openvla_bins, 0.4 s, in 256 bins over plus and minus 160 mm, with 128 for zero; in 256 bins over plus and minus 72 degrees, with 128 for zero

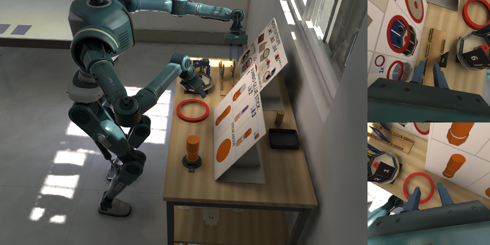R 67 -128 1528, 38 48 79, 58 55 -61, 43. L 254 -319 1818, -6 97 22, -100 -6 2, 24. Base. Camera 1087, 2 -74 -67

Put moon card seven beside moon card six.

128 128 128 128 128 128 99 127 144 142 128 128 128 56 128 128 128
